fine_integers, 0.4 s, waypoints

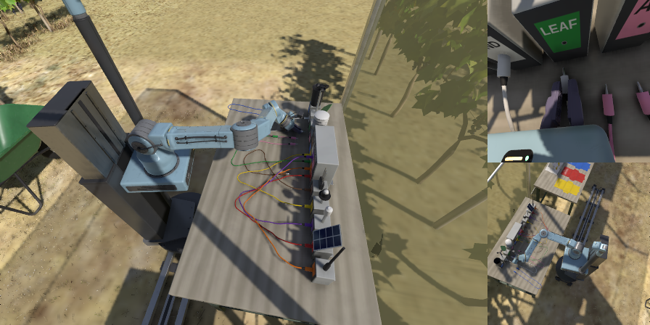R 738 207 14, 76 -12 -64, -16 -99 0, 10. Camera 492 -643 812, -4 63 -77, 100 0 -6
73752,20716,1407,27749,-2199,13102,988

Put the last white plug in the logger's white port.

73048,19807,3713,27748,-2202,13101,0
